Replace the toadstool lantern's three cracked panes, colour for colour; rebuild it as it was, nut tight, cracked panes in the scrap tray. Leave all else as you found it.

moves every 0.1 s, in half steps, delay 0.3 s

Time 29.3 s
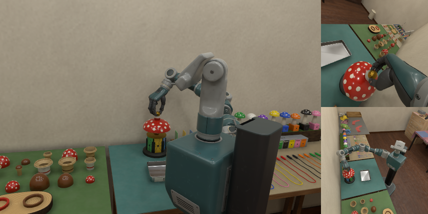C516 R501602569500600500425500434021t514526624i523563625m506563625r490542556l478542551e574572532

Rt501499500i500502500m500502500
Rt501498500i500502500m500502500
Rt500497500i500503500m500502500
Rt501494500i500508500m500508499r500498502l500499501
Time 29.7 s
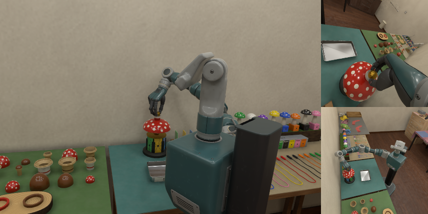C516 R501602569499600500436500423024t513525624i523565626m505564625r490542556l478542551e569571532

Rt501496500m501508499r500499506l500498505
Rt501498500m501505500r500499506l500499504
Rl500500504
R501500497500528500500m500499500r500500502l501499504
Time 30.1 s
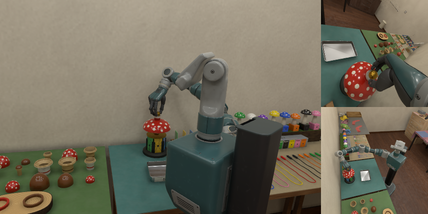C516 R502602569500600500436500423032t514522624i524569626m505569626r490541557l478541551e568571532

R501498497500570500500r500500502e580502495
R503496497500602500500r500500502l501499503
R502496495501614502500r500500502
R498496494501612502500r500500502l500500501e594496477
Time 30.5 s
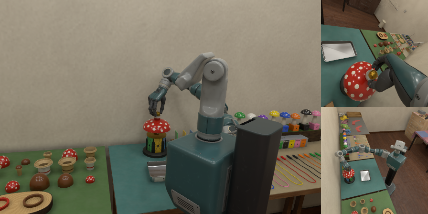C516 R501602569500600500432500427039t515520624i524574626m506574625r490540563l478540557e570572532

R497498497501608502500
R496496495501604502500
R498498496501604502500
R500498496501604502500
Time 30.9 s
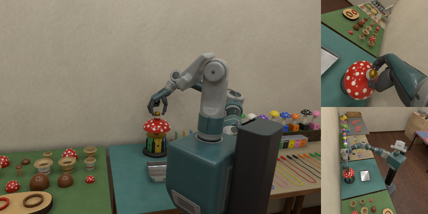C516 R502602569501600500400501492039t515520624i523574626m506574625r490540565l479539559e591572529

R501498497501606502500e490470496
R498498496501608502500
R499496498500612500500
R499498498498614501500e425456507
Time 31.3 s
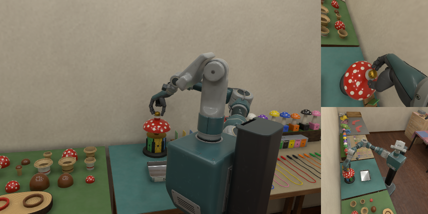C516 R502602569501600500420501560039t515520624i523574626m506574625r490540566l479539560e598569526

R500500500500616500500
R501500497499616498500
R501500497499614498500e393474502
R500500496497614499500t500503500i500496500m500497500
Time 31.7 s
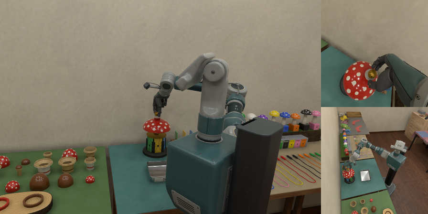C516 R502602569500600500474500597039t515520624i523574626m506574625r490540566l479539560e588561527

R502500495497616499500t500505500i500495500m500495500e392480490
R502500495499606498500i500495500e402486486
R500496496501566497500t500504500i500494500m500495500
Rt500499500i500495500m500495500
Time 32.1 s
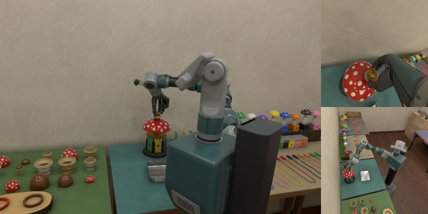C516 R502602570499600500559500580038t515520624i523573626m506573625r490540566l479539560e569555527

Ri500494500m500495500
Ri500494500m500495500
R498500496500500500500i500496500m500495500
R498498496500490500500i500500499m500495500
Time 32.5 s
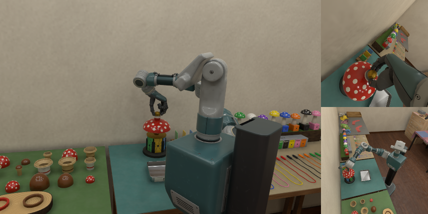C516 R502602569500600501590499543027t515524624i524566626m506567625r490540566l479539560e556553525

R500498496500476500500m500498500
R500498496500446500500t501509498i499493498m500497498r500500499l500500499
R498498496501412502500t501515497i499490498m500495497r500500497l501500497e577494503
R498498496501388502500t501513498
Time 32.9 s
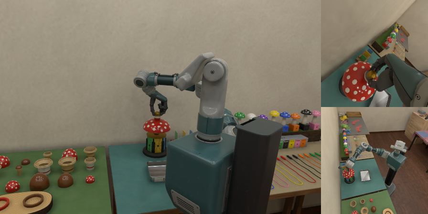C516 R502602569500600500590500543026t515522624i524563626m506562625r490540566l479539560e556553525

R498496496500382500500t501513497i498489497m500494497r500500497l501501497
R496496495500380500500t501514496i498488496m500493497r500500497l501500497e606526500
R496496495500380500500t501516496i497486496
R497496493501382502500t502517495i497485495m500492496r500500497l500500498
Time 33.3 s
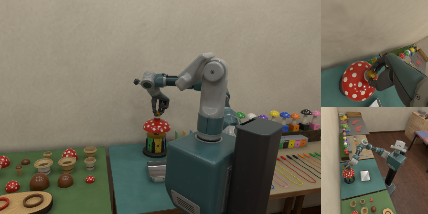C516 R503602569500600500554500584022t515525624i525563626m506561625r490540563l479539557e570553526

R496496491501384502500l500500498
R498496490501390502500m499491496r500501497e559546496
R498496490500396500500t502516496l500501498e536536498
R500498489498400501500e514528503
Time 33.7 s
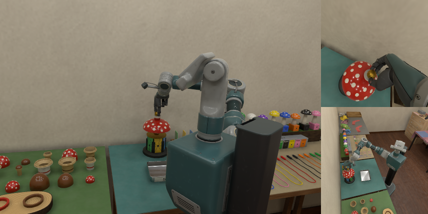C516 R502602570501600500475500597021t515527624i524564626m506561625r491540560l480539554e590560526

R501498491498400501500i498484495r499501499e496530510
R501498493498400501500e473540519
R502498495497396499500r499501499l500501499
R503498492497392499500
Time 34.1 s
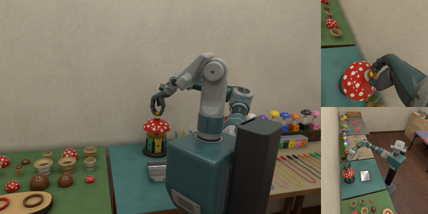C516 R502602570501600501416500554021t514527624i524564626m505561625r491541557l479540552e598567525

R503498492497386499500
R505498491497382499500t505516496r500501499l500501500
R505500491497400499500e383494515
R505498491497432499500m500492497e412488506
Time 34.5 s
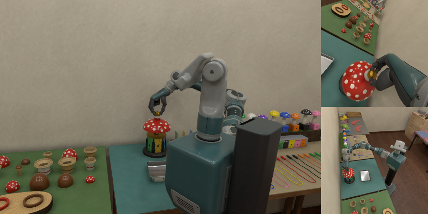C516 R501602570500600501401500486021t513527624i525563626m505561625r490542557l478541551e590572529

R508498493499464498500t502508498i499493498m500496499
Rt500501500i500501500m500501500r500499500l500499500
Rt500499500i500502500m500501500
R507498495497500497500t501499500i500502500m500501499
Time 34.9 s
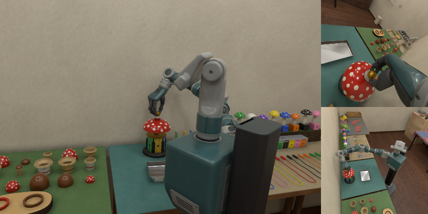C516 R501602569499600500431499427021t513526624i524563626m505560625r490543556l478542551e571571532

Rt501498500i500502500m500500499
Rt501497500i500503500m500501499
Rt501493500i499510499m501508499r500499504l501498502
Rt502496500i499508499m502509499l501498505
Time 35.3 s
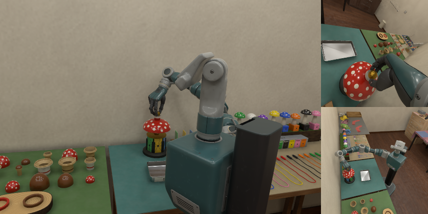C516 R502601569499600500436500423026t512525624i525565626m505565626r490542556l478541551e569571532

Ri499505499m502508499r500499507l501499505
Rm501502500
R500500496502528499500r500499503l500500502
R500500496502570499500t500501500m500498501r500500502l500500502
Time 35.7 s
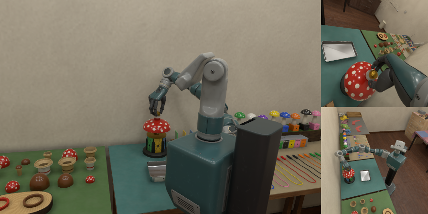C516 R502601569500600500436499423038t514519624i524573625m506572625r490541559l478539553e568571532

R504496498500602500500i500499500r500500502e615504486
R503494497501614502500l501500502
R498496496501612502500
R496498495501608502500r500500501
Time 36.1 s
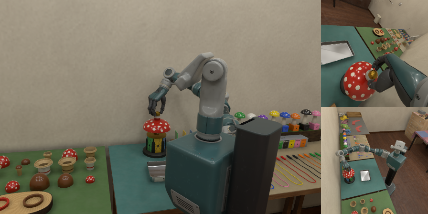C516 R502602569501600500422501438040t515519624i524574625m507574625r490540564l478539557e576572532

R497498497499606503500l500500501e551490482
R498498496501604502500
R500496496501604502500
R500498496501606502500
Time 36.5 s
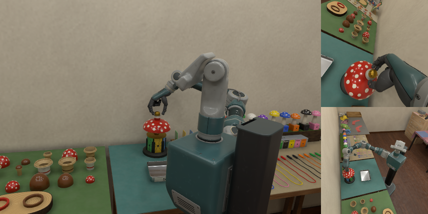C516 R502602569501600500401501510038t515520624i523573625m507574625r490540566l479539559e594572528

R499498498501608502500e468468502
R499500498500612500500
R499498498500614500500e427452506
R501500497499614498500
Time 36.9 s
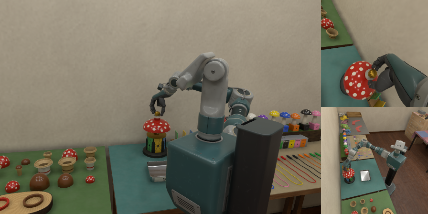C516 R502602569500600500433500574038t515520624i524573625m507574625r490540566l479539560e597568526

R502498499499614498500e402462503
R501500497499616498500
R501500497499616498500t500503500i500498500m500496500e391480497
R500500496497616499500t500504500i500496500m500495500e391478488
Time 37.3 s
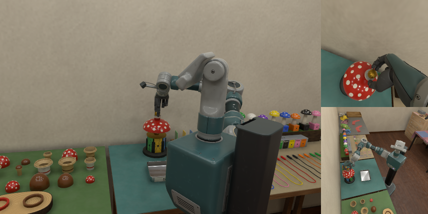C516 R502602569499600500504500600038t515520624i524573625m507574625r490540566l479539560e584559527

R502498495497606499500t500504500m500494500
R500498494499566498500t500504500i500496500m500494500
Rt500499500i500496500m500494500
R503498497500504500500i500496500m500494500
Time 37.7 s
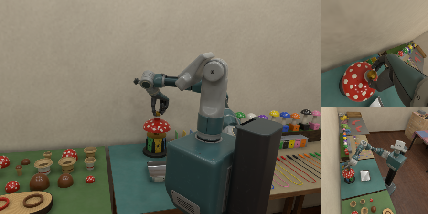C516 R502602570500600500574500567034t515522624i523571625m507570625r490540566l479539560e563554526

Ri500496500m500494500
Ri500496500m500494499
R498500496500490500500i500496500m500494499
R498498496500474500500i500496500m500499499e517492500
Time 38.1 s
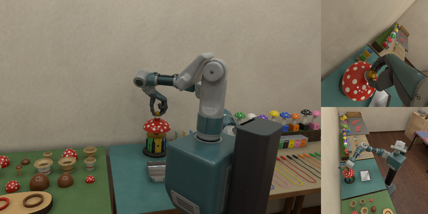C516 R502602569500600500590500543027t515523624i523567625m507564626r490540566l479539560e556554526

R499498498500444500500t501506500i500499500m499497499
R497498497501410502500t501514497i499496498m499494497r500501498l500500498
R497496497501388502500t502520495i499492497m499490496r500500497l501500497e598502503
R497496497501382502500t501519495i498490496m500490495r500500497
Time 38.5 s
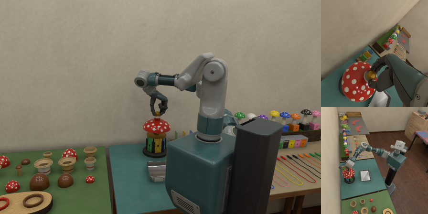C516 R503602569500600500589500546025t514521624i524563625m507560626r490540566l479539560e558554526

R496496495502382499500i498488496m500488495r500500497l501501497
R496496495501382502500r500500497e603540499
R497496493501382502500r500500497l500500498
R498496490501384502500r500500497l500500498
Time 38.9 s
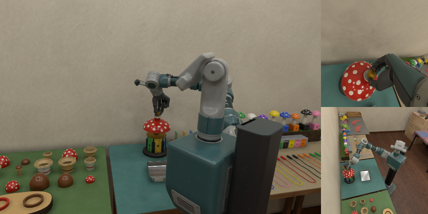C516 R503602570500600499536500593021t515526624i524564625m506559625r490540564l479539557e575554526

R498496490500388500500
R498496490500392500500r500501497l500501498e536538498
R499496492498396501500e515524500
R501496491498398501500e493526509
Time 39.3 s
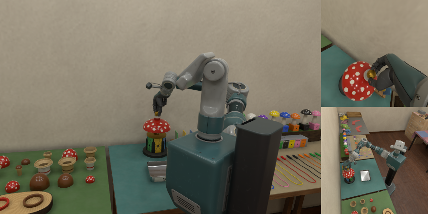C516 R502602570500600500456500590021t515526624i524564625m506560626r490540560l479540554e594563526

R501496491498400501500t500517495r499501499l500501498e473534518
R503498492497396499500e448536526
R503498492497388499500
R503498492497380499500r500501499
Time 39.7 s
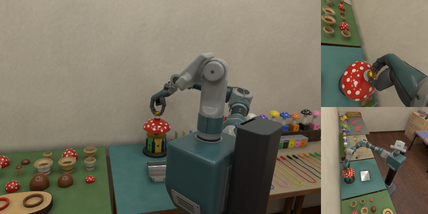C516 R502601570501600501407500537021t515526624i524564625m506560626r490541557l479541552e597569526

R505498491497380499500e375494521
R505498491497406497500e389488508
R507498491497438497500t501514496i499490497m500489495r500501500e415492504
R510498492497470497500t501506499i500496499m500495498e452496500
